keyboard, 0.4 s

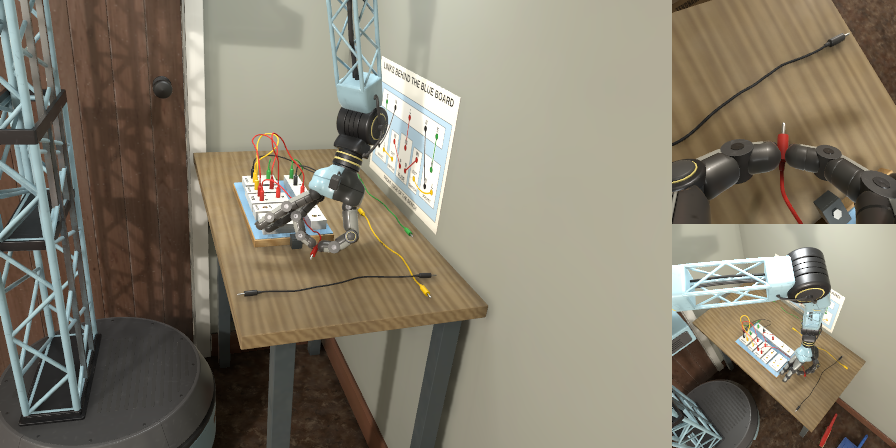R 3 571 1035, -28 87 -40, -94 -18 28, 3, tips 0 -15 158, 30 118 162, 0 11 161, -30 115 166. Camera 616, 4 44 90, 100 -8 0

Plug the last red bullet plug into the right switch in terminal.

> r2 w1 x3 thumb 0 2 0 index 0 -9 6 middle 0 -2 0 ring 0 -5 4
